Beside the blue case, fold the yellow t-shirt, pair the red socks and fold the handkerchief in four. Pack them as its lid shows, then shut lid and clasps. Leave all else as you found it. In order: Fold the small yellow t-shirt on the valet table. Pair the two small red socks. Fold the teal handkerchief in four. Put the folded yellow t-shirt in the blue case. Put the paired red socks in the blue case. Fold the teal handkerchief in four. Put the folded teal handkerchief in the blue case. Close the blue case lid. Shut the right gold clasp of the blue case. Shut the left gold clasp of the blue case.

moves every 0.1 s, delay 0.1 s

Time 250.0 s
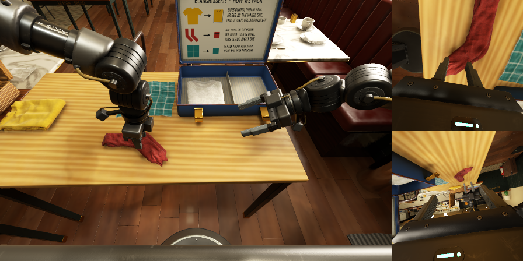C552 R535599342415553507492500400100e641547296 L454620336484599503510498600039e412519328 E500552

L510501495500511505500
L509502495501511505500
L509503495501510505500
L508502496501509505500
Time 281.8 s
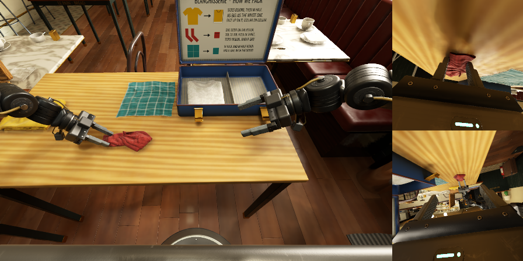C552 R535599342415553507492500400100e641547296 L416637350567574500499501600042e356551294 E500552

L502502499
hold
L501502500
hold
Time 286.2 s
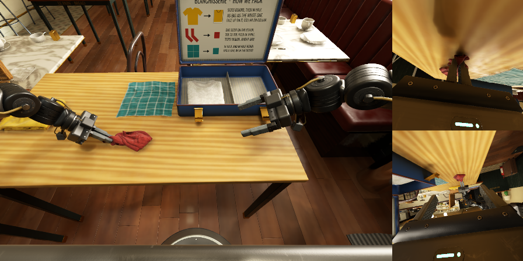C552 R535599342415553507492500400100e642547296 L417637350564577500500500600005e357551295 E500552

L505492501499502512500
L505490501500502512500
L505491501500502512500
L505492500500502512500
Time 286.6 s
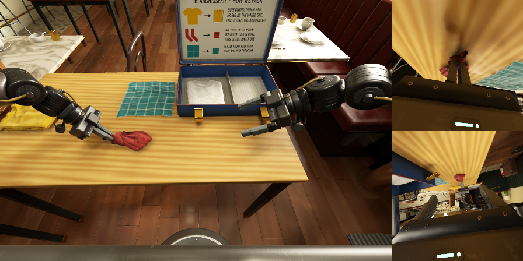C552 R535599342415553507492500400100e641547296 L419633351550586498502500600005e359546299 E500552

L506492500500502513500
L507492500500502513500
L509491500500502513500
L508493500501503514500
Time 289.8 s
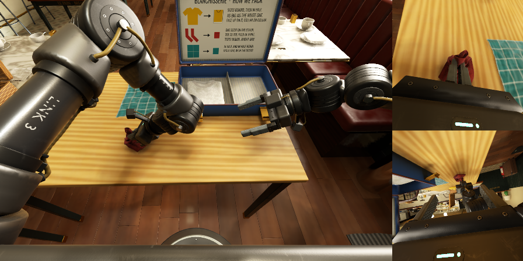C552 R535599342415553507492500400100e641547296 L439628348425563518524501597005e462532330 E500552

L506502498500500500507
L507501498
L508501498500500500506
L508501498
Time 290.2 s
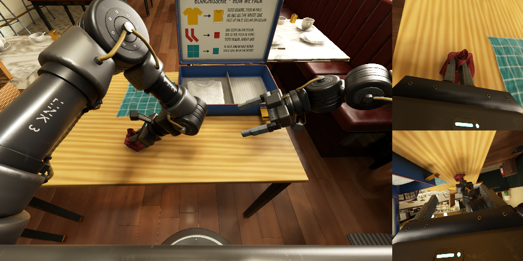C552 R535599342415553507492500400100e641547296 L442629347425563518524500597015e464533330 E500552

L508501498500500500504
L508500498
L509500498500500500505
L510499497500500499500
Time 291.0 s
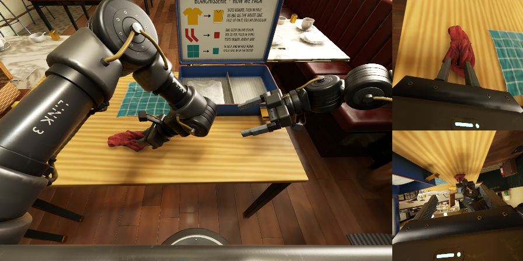C552 R535599342415553507492500400100e641547296 L450628346427566518524500597044e468533328 E500552

L508486498499500494512e500472493
L505480498498500490500e485464495
L502476499497500487509e469461497
L498473500496500485500
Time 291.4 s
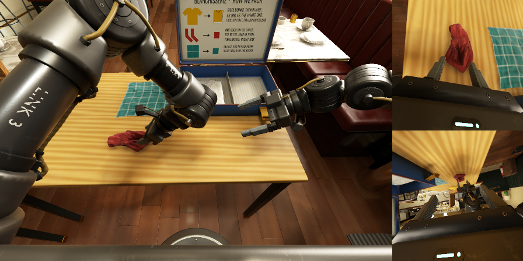C552 R535599342415553507492500400100e641547296 L452622345434573517524500597063e466523327 E500552

L497473500496500485500
L497481501497500490500
L499493500499500496500
hold
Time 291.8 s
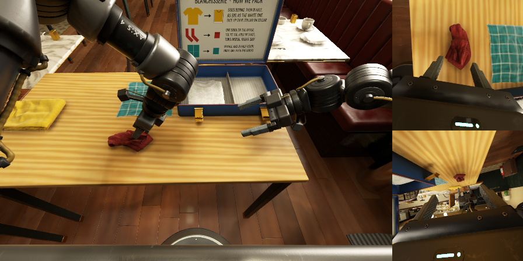C552 R535599342415553507492500400100e642547296 L452613345447584513525500597066e450509325 E500552

hold
L491499501499499495500
L481498502497497489497
L476498503497496485500
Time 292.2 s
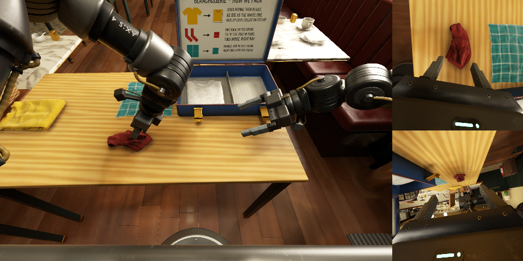C552 R535599342415553507492500400100e641547296 L448612346453588511523500597066e440507325 E500552

L478499502497496485500
L480499502497497485500e438500494
L481499502497497485497e435509493
L481501502498496485500e435516491
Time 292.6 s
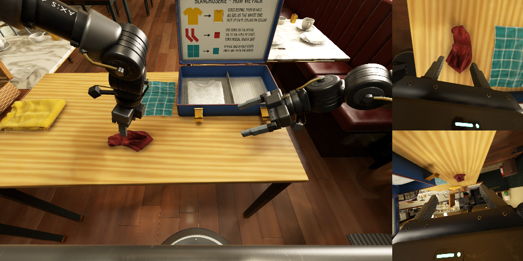C552 R535599342415553507492500400100e641547296 L441612346470595505519500598059e422506324 E500552

L480502502498495485500e437519488
L480502502498496484500e441519483
L481502502498496483495e443521480
L482504501498495483500
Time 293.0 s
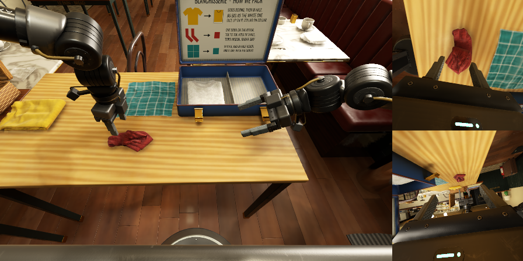C552 R535599342415553507492500400100e642547296 L433613347492600501513500599055e396513319 E500552

L481506502499494483500
L482508502499494482500
L484508502499494483495
L485508502500495483500
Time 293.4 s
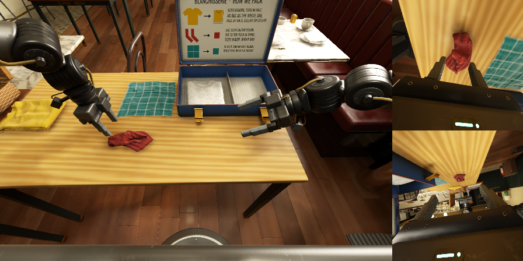C552 R535600342415553507492500400100e641547296 L426616348517598499504500600050e375522309 E500552

L487509501500495484500
L489509501500496485500
L490508501500496486497
L491508501500496487500
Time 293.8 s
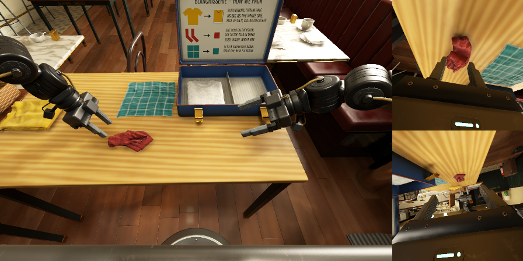C552 R535600342415553507492500400100e642547296 L421619349539592501498500600046e363532300 E500552

L492509500501496488500
L493510500501496488500
L493510500501496488497
L495510500501497489500
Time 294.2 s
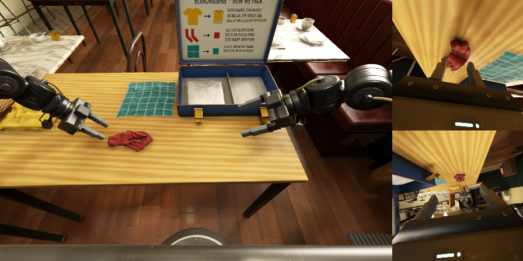C552 R535600342415553507492500400100e641547296 L417623349554584504492500600043e356540293 E500552

L496511500501497490500
L498507500501498494500
hold
hold
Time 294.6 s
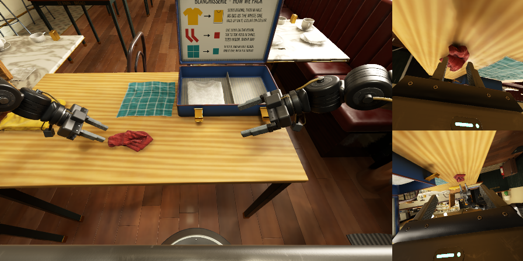C552 R535600342415553507492500400100e642547296 L416627349563577507489500599044e353546288 E500552

hold
hold
L504497500500503503504
L509495500500505507507
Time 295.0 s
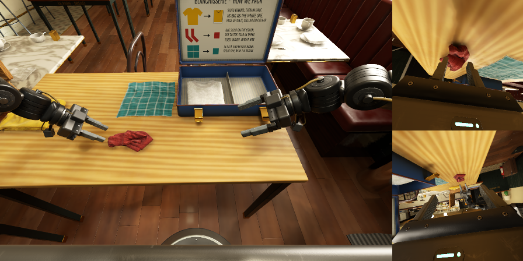C552 R535600342415553507492500400100e641547296 L416626349563577507489500599044e353546288 E500552

L511493501500506510500
L511494501500506510503e514483518
L510495501500506510500
L509496500500505509500
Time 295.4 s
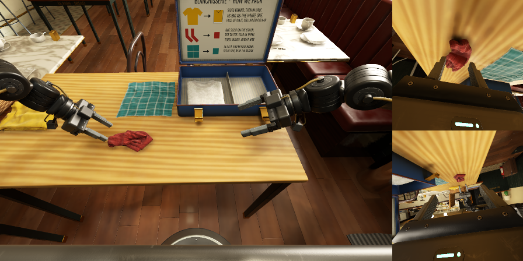C552 R535599342415553507492500400100e641547296 L420624349553585502498499600054e356540294 E500552

L509496500500504509500
L510496500500505509506
L512496501500505512500
L515497502500504514503
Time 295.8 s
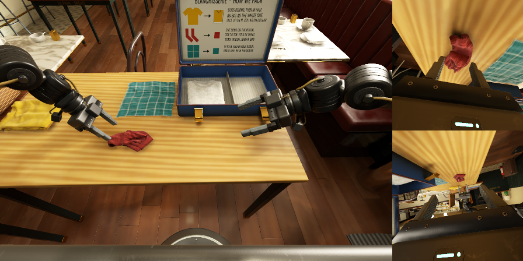C552 R535599342415553507492500400100e642547296 L424622349541591499505499600060e363535301 E500552

L517500502500502515500
L516503501501501515500
L515505501501500514500
L515507501501500513503
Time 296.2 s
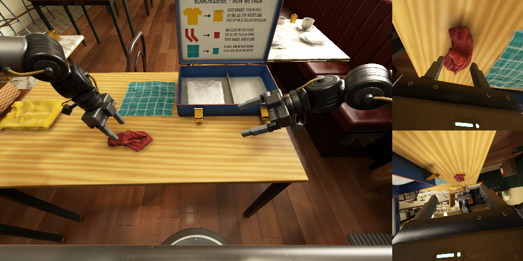C552 R535599342415553507492500400100e641547296 L430623350521598499508500600063e374529310 E500552

L512509501501500511500
L509509500501500509500
L505510500500500507500
L503511499500500505500e516501510
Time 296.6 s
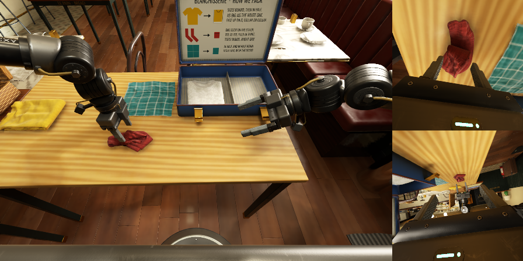C552 R535599342415553507492500400100e641547296 L435626350506600500508500600066e385527319 E500552

L502513499500500503500
L501514500500500502500
L501516500500500502500
L500515500
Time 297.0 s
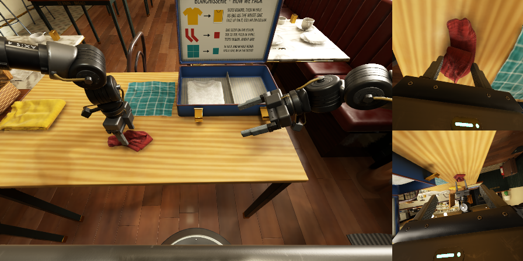C552 R535599342415553507492500400100e641547296 L436632350501600500508500600066e390529322 E500552

L500510500
hold
hold
hold
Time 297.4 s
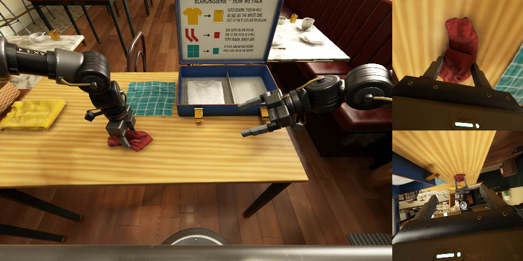C552 R535599342415553507492500400100e641547296 L436635350501600500508500600066e392532324 E500552

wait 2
L500501500
L500502500
L500503500
L500503500
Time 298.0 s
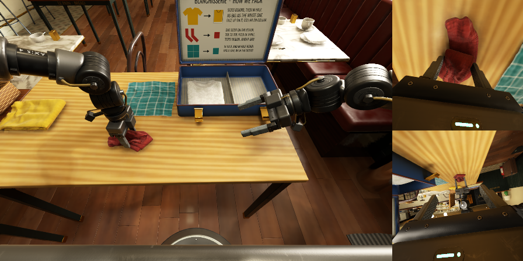C552 R535599342415553507492500400100e641547296 L436636350501600500508500600066e392532324 E500552

L500503500
L500503500
L500503500
L500503500
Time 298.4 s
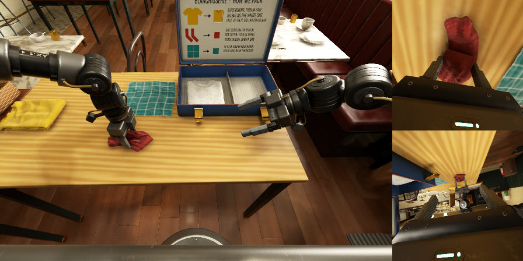C552 R535599342415553507492500400100e641547296 L436637350501600500508500600066e392533324 E500552

L500503500
L500503499500500500493
L500502499
L500502500
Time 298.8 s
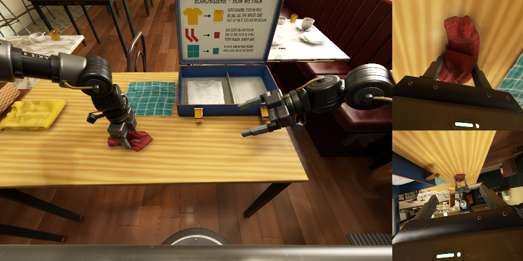C552 R535599342415553507492500400100e641547296 L436638350501600500508500600066e392534324 E500552

L500503500500500500504
hold
hold
L499502500500500500492
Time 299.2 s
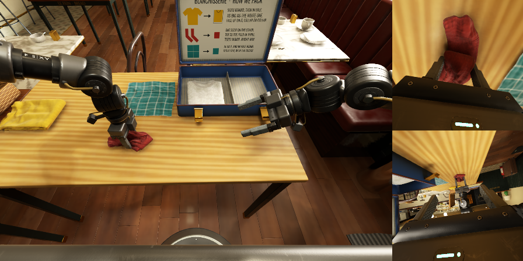C552 R535599342415553507492500400100e641547297 L436638351501600500508500600060e392535325 E500552

hold
L500503500
L500503500499500501504
L500502499
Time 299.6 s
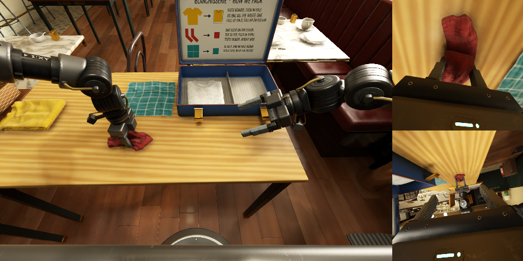C552 R535599342415553507492500400100e641547296 L436639351501600501508499600052e392535324 E500552

L500502499499500500500
L500503499499500500492
hold
hold
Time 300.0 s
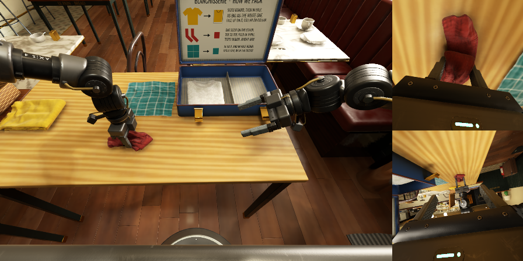C552 R535599342415553507492500400100e641547297 L436639351500600501508499600050e392535325 E500552

hold
L499502499499500500493
hold
L499503499
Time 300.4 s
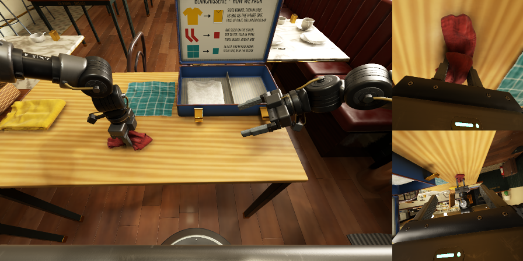C552 R535599342415553507492500400100e641547296 L436638351501600501508499600039e392535325 E500552

hold
L499503499499500500492
hold
hold
hold
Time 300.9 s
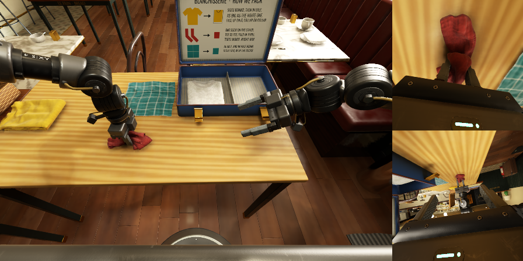C552 R535599342415553507492500400100e641547296 L436638351501600501508499600031e392535324 E500552

L499503499499500501493
hold
L499503499499500500492
hold
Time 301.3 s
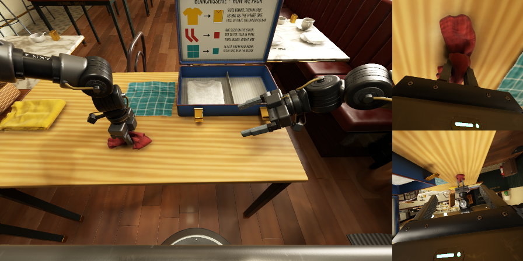C552 R535599342415553507492500400100e641547296 L436638351501600501508499600020e392535325 E500552

L499503499500500500492
hold
L499502499499500501493
L499503499499500501493
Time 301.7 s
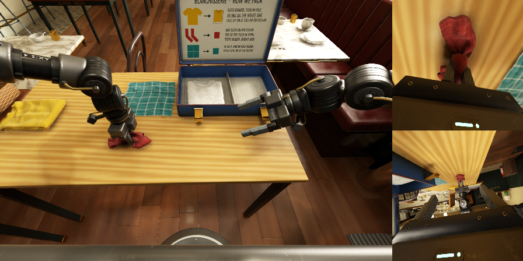C552 R535599342415553507492500400100e641547296 L436639351501600501508499600013e392535324 E500552

L499503499499500500493
L499503499500500500493
L499503499500500500494
hold
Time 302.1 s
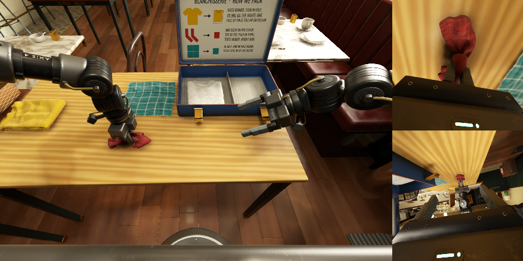C552 R535599342415553507492500400100e641547296 L436639351501600501507499600012e392535325 E500552

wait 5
L498496499499500498500
L496490499498500496500
L495485499499500495500
L494483499499500494500
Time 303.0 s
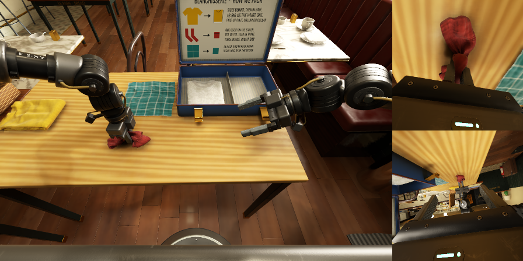C552 R535599342415553507492500400100e641547296 L435637350503600500507500600012e389534323 E500552

L493482499499500493500
L493481500499500492500
L491480500499500491500
L489479500499500490500
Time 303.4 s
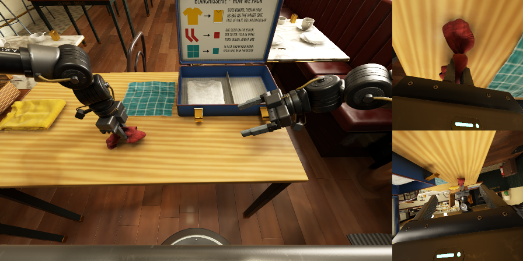C552 R535599342415553507492500400100e641547296 L433629350513599499507500600012e381531317 E500552

L487477499499500489500
L486477500499500489500
L485478500499500488500e478496477
L485480500499500489500
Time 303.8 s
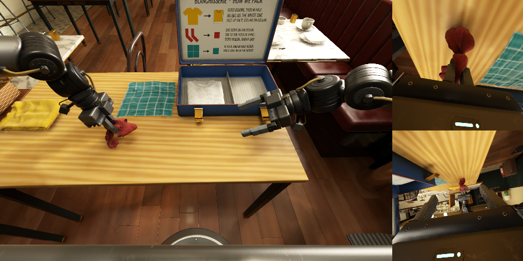C552 R535599342415553507492500400100e641547296 L428620350528596498507500600012e371530308 E500552

L485481500499500490500
L486483500499500491500
L486484500499500491500
L486485500499500491500
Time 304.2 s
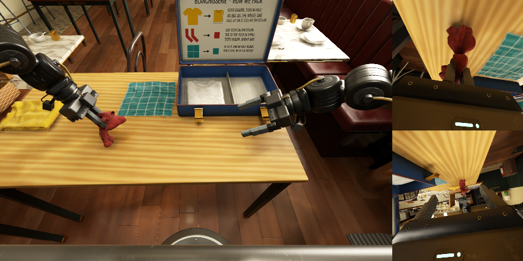C552 R535599342415553507492500400100e641547296 L422612350542591496507501600012e363529300 E500552

L486487500499500492500
L487489500500500493500
L492493499
hold
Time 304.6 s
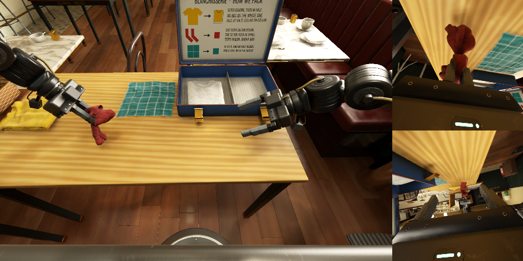C552 R535599342415553507492500400100e641547296 L416607350552585496507501600012e359530294 E500552

L500500500
hold
hold
hold
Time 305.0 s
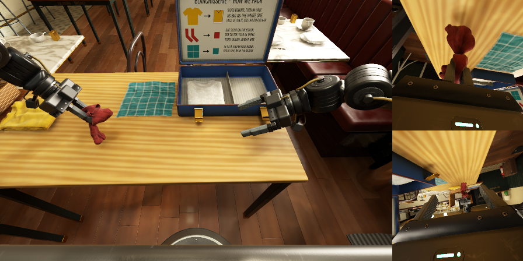C552 R535599342415553507492500400100e641547296 L415606350553585496507500600012e358531294 E500552

hold
hold
hold
hold
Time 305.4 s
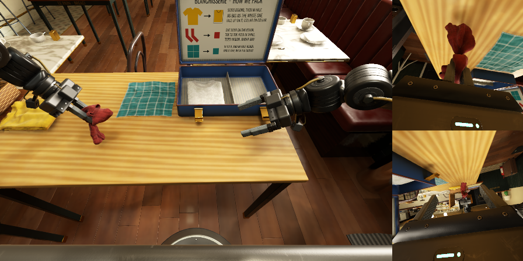C552 R535599342415553507492500400100e641547296 L415606350553585496507500600012e358531294 E500552

hold
hold
hold
hold
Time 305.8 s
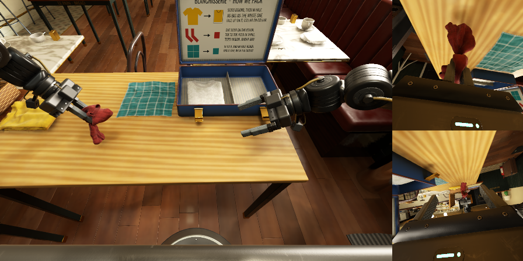C552 R535599342415553507492500400100e641547296 L415606350553585496507500600012e358531294 E500552

hold
hold
hold
R493501500500502501497 L503499500500497500500
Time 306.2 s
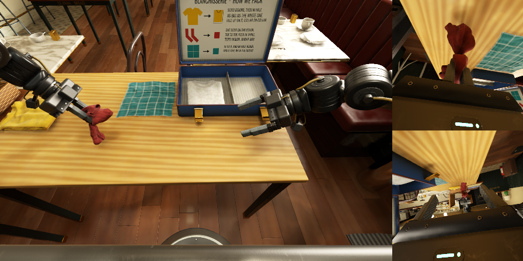C552 R535599342415553507492500400100e641547296 L415606350553585496507500600012e358531294 E500552

R485501500501503502500 L506497501500494500500
R479502499501504503494 L508497502500492500500
R477502499501505503493 L509497502500492499500
R475502499501506503500 L510496502500491499500
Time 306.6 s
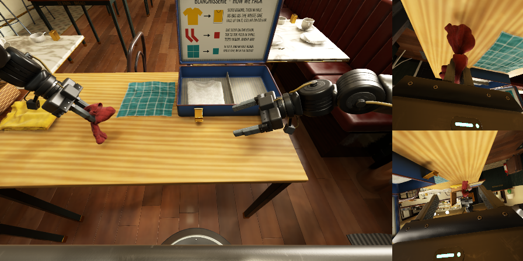C552 R529600342414550511488501401090e640549299 L418605351553585500499500600012e358531293 E500552

R473502500502506504495 L510496503500490500500
R471503499502506504500 L511495503500489500500
R468503499502507504495e483511518 L513495503500488500500
R466503499502507504500e480511520 L513495503500487500500
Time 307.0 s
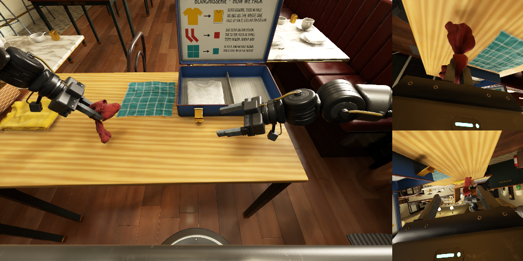C552 R517601342413546520479502402080e635553304 L422604352552585508484500599012e356532291 E500552

R465504500502508505495 L513495504500487500500
R464504499502508505500 L513494504500486500500
R463504499501508505494 L514494504500486500500
R463503499502508505500 L515494503500486500500e503495503
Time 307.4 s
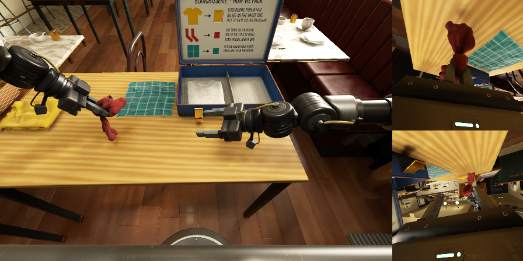C552 R503603342413539530468503405070e626560312 L428601354550585518466500594012e356532291 E500552

R462503499502508505495 L515495503500486500500e505493505
R463503499502508505500 L514494503500486500500
R463504500502509505494e463530514 L514494504500486500500
R464504500502509505500 L513494504500486500500
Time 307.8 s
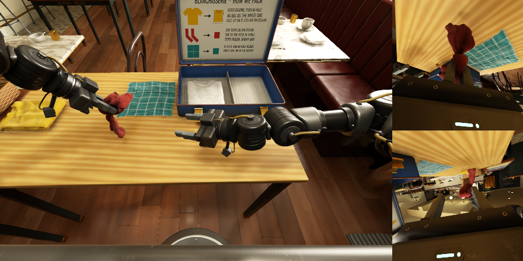C552 R487604342415532541457503410059e612571320 L434599355545585527448500585012e358530293 E500552

R465503499502508505496 L513495503500486500500
R466503498502507505500 L513495502500487500500
R468503499502507504496 L512495503500488500500
R471503499502507504500e463533496 L511495503500489500500
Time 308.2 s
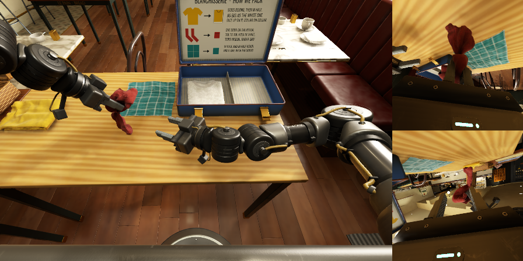C552 R472606342418525551447502415050e596585323 L439597356539585535433500574012e361527297 E500552

R473502499502506504496 L510496503500489500500
R475502499501506504500 L509496502500490500500
R477502499501505503500 L509496501500491500500
R480502500501505503500 L508496501500492500500
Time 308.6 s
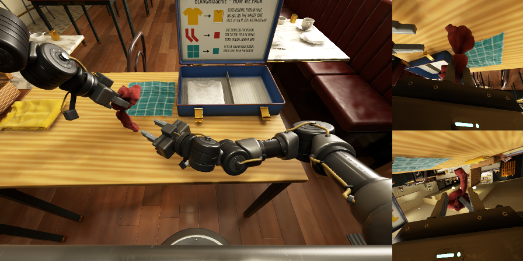C552 R461607341422520559440500420046e581598321 L443595357533585541422500563011e366524301 E500552

R483501500501504502500 L506497501500493500500
R490501499501503502500 L503499501
R496500500501501501497 L502500501500498500500
L500500500
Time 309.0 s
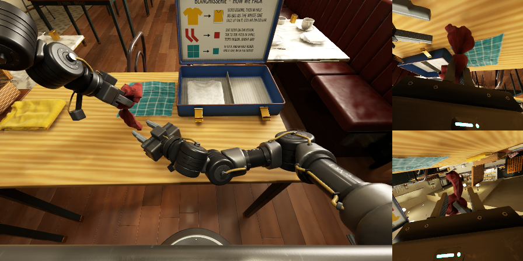C552 R455607341424517563436500423046e572605318 L445594358530585543418500557011e369522304 E500552

hold
hold
hold
hold
hold
